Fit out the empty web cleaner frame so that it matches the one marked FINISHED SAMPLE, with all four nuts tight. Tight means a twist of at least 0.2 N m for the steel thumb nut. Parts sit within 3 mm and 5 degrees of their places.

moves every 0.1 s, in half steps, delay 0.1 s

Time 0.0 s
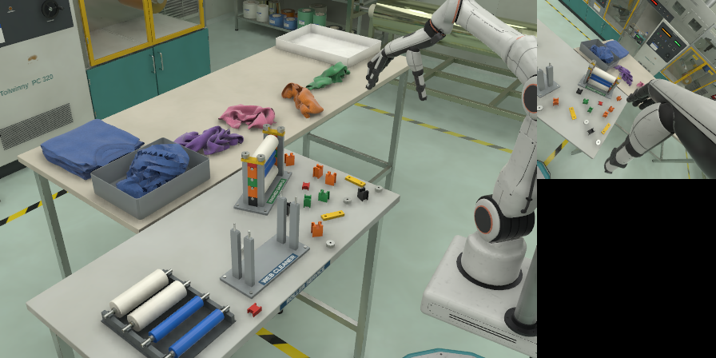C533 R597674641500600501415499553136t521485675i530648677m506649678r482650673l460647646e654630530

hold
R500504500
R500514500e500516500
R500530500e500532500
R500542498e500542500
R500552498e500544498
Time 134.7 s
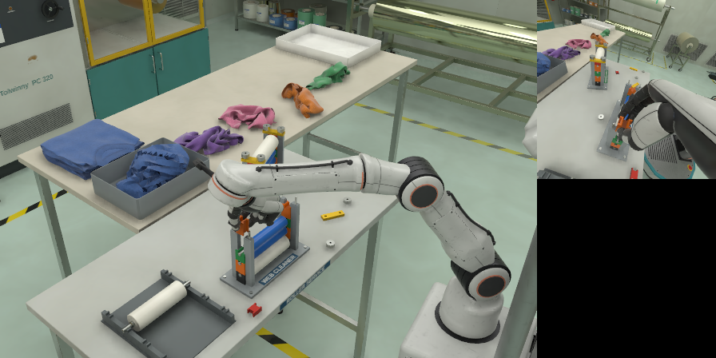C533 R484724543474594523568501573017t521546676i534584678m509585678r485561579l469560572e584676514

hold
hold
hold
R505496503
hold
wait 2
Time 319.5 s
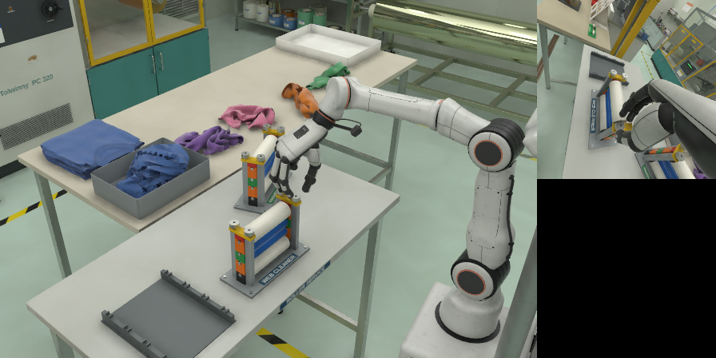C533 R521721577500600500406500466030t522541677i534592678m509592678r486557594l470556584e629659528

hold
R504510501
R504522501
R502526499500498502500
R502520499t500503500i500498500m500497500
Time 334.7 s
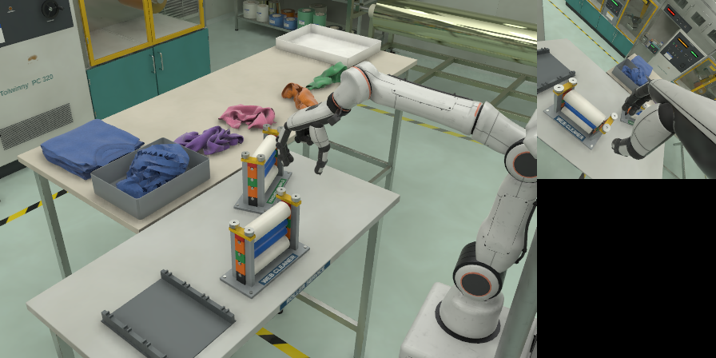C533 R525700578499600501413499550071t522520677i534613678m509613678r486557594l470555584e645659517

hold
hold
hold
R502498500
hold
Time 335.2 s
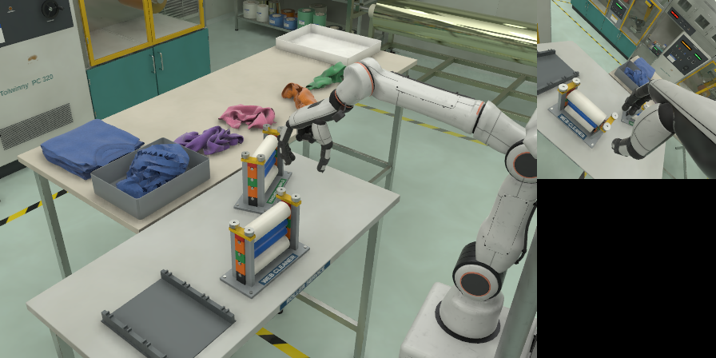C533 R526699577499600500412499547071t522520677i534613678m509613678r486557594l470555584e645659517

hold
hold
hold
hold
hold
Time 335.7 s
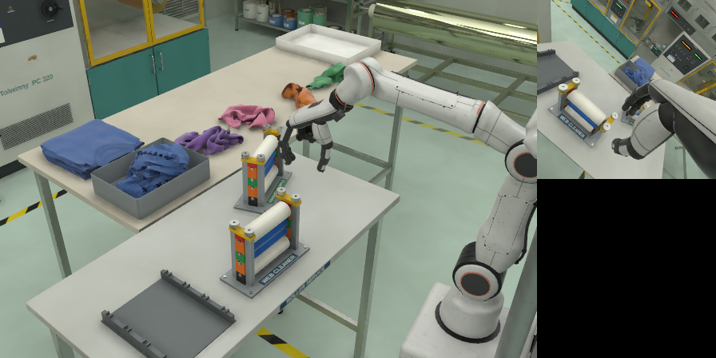C533 R526699577499600500412499547071t522520677i534613678m509613678r486557594l470555584e645659517

hold
hold
hold
hold
hold
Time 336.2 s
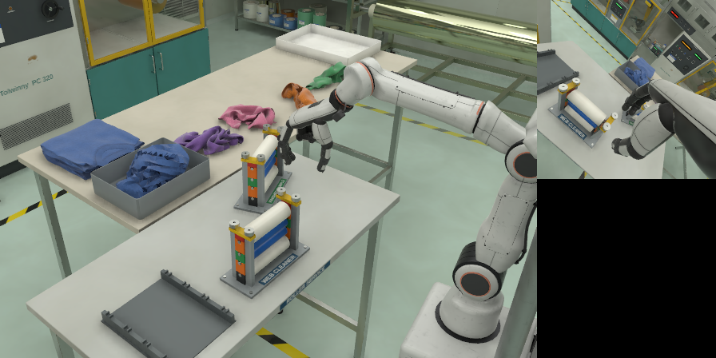C533 R526699577499600500412499547071t522520677i534613678m509613678r486557594l470555584e645659517

done
